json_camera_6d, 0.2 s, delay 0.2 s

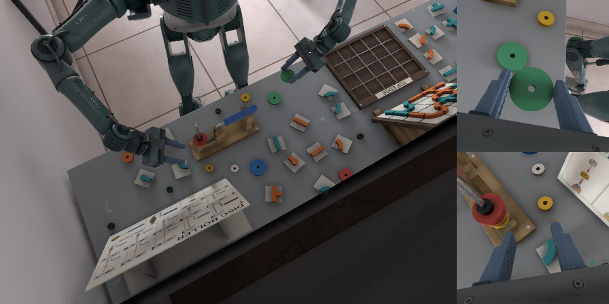R -153 6 940, 72 22 66, 1 94 -33, 42. L 216 -281 1056, -63 51 59, -40 -86 31, 51. Base. Camera 981, -2 -34 -94
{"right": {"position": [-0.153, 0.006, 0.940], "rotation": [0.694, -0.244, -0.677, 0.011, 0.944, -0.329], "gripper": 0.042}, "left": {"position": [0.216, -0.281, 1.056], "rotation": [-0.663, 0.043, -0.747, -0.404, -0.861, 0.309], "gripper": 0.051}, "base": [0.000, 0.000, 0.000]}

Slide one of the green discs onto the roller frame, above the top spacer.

{"right": {"position": [-0.189, 0.086, 0.950], "rotation": [0.696, -0.222, -0.683, -0.028, 0.942, -0.335], "gripper": 0.042}, "left": {"position": [0.145, -0.241, 1.006], "rotation": [-0.547, 0.207, -0.811, -0.660, -0.703, 0.266], "gripper": 0.041}, "base": [0.000, 0.000, 0.000]}
